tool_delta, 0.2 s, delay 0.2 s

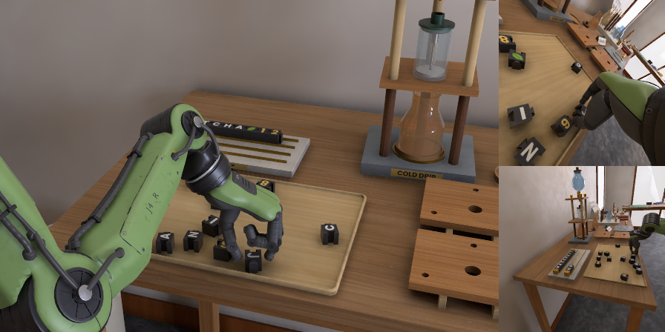R 4 571 763, 0 100 -7, 100 0 5, 18, tips 15 24 124, 15 70 126, 6 44 74, -10 40 66. Base. Camera 596, 0 49 87, 100 0 0

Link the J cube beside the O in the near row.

R501500500500500500491t500506500i500492500m500500500r500500500 B500500500
